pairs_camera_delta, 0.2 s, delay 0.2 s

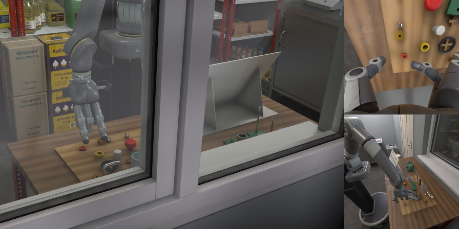R -299 47 1596, -2 93 36, 44 34 -83, 64, tips 0 -54 176, 30 125 157, 0 33 161, -30 125 157. Base. Camera 1641, 6 -90 -43

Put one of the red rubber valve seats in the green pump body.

position x=-7 y=+35 z=-7 rotation rx=-2.2 ry=+15.5 rz=+7.1 grip=-22 thumb thumb_x=+0 thumb_y=+19 thumb_z=-17 index index_x=+0 index_y=-1 index_z=+0 middle middle_x=+0 middle_y=-5 middle_z=+0 ring ring_x=+0 ring_y=-1 ring_z=+0 | base forward=+0 left=+0 turn_left=+0.0
